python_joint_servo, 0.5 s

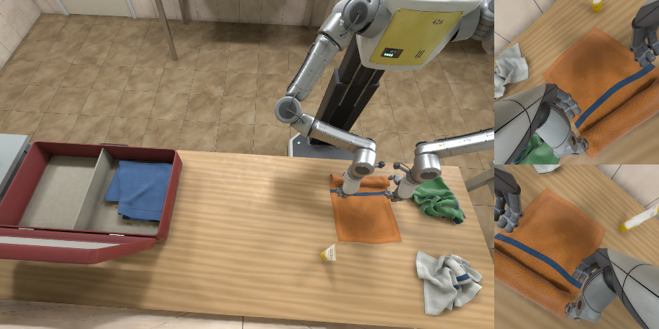R joints 39 38 -65 106 47 -85 72, 510 -129 87, -54 1 -84, 84 -2 -54, 48, tips 13 19 134, 25 83 135, 7 83 135, -11 83 131. L joints 80 33 -117 104 64 -48 98, 514 68 87, -54 2 -84, -84 2 54, 48, tips 13 -19 134, 25 -83 135, 7 -83 135, -12 -84 131. Torso joints 873. Base. Camera 969 -557 1117, -45 -2 -89, -6 100 1
right.servo_j([0.686, 0.660, -1.132, 1.855, 0.817, -1.492, 1.250])
right.gripper.move(0.048)
right.move_thumb(0.013, 0.019, 0.134)
right.move_index(0.025, 0.083, 0.135)
right.move_middle(0.007, 0.083, 0.135)
right.move_ring(-0.011, 0.083, 0.131)
left.servo_j([1.395, 0.579, -2.035, 1.818, 1.123, -0.842, 1.708])
left.gripper.move(0.048)
left.move_thumb(0.013, -0.019, 0.134)
left.move_index(0.025, -0.083, 0.135)
left.move_middle(0.007, -0.083, 0.135)
left.move_ring(-0.012, -0.084, 0.131)
torso.move(0.873)
base.move(0.000, 0.000, 0.000)

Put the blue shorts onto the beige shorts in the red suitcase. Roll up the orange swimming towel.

right.servo_j([0.569, 0.714, -1.232, 2.047, 0.334, -1.443, 1.432])
right.move_middle(0.007, 0.082, 0.135)
right.move_ring(-0.011, 0.084, 0.131)
left.servo_j([1.294, 0.636, -2.067, 2.009, 0.488, -1.076, 2.126])
left.move_ring(-0.012, -0.083, 0.131)
